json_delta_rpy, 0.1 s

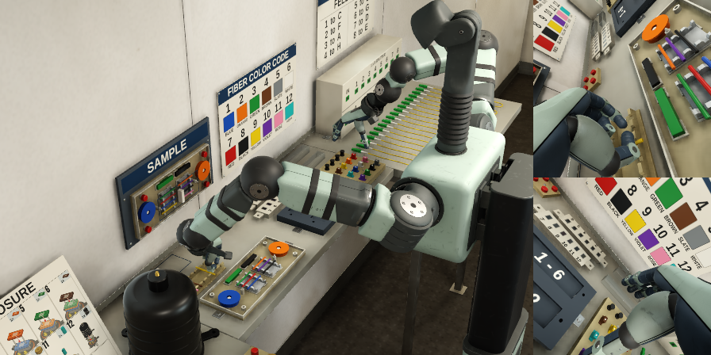R 429 -290 178, 0 1 -100, 100 0 0, 81, tips 13 -10 103, 18 89 104, 3 90 105, -11 90 102. L 547 230 34, 1 -4 -100, -31 95 -4, 0, tips 14 -30 91, 15 -49 92, 5 -36 62, -9 -34 55. Base. Camera -364 1410 1194, 46 -72 -52, -85 -52 -2

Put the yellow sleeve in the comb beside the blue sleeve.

{"right": {"position": {"x": 0.3, "y": 0.3, "z": -0.1}}, "left": {"position": {"x": 8.4, "y": 1.1, "z": -2.0}, "rotation": {"roll": -0.1, "pitch": 0.0, "yaw": -5.3}, "grip": 0.01}}
